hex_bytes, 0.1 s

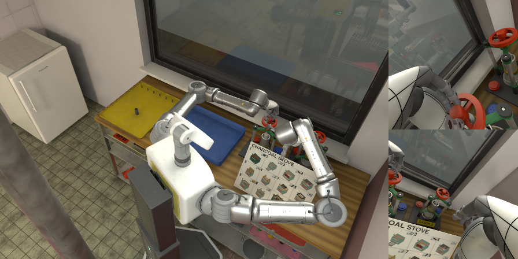R 436 1152 918, 0 100 0, 82 0 58, 104, tips 9 -10 133, 25 112 135, 6 113 135, -11 113 131. L 425 1305 1275, 2 100 -1, -83 1 -56, 18, tips 15 -31 134, 26 -67 135, 7 -65 135, -11 -46 60. Base. Camera 2407, -1 74 67, 100 1 0

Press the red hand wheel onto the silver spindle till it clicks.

800800800800800800000800800800800800800800800800800800800800800800800800800F7B800800800800800800800800800800800800800800800
